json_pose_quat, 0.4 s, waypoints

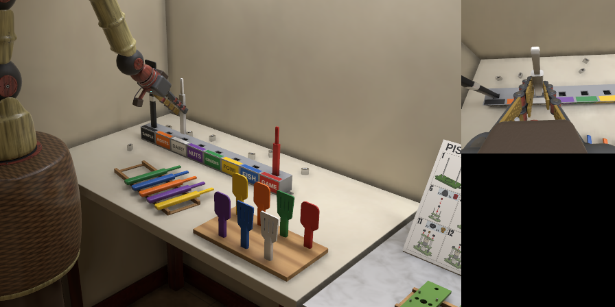R 657 -1 166, 69 -1 -72, -1 -100 0, 21. Base. Camera -670 -1440 889, 67 61 -42, 67 -74 0
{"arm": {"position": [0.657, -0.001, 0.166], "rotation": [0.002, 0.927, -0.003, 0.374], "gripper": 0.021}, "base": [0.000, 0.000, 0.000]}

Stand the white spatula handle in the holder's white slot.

{"arm": {"position": [0.657, -0.002, 0.161], "gripper": 0.000}}
